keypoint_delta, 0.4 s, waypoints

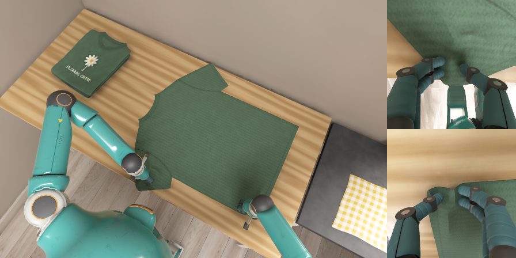R 235 1141 104, 1 100 0, -88 1 48, 25, tips 0 -22 145, 12 19 146, -12 20 146. L -215 1141 250, 0 100 0, 88 0 -48, 25, tips 0 22 145, 12 -20 146, -12 -20 146. Base. Camera 1958, 0 92 39, 100 0 0

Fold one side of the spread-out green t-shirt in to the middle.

R498502501477501512520500488t500526490i500481493m500481493 L500502500478500512522500488t500474489i500519493m500519493 B500500500
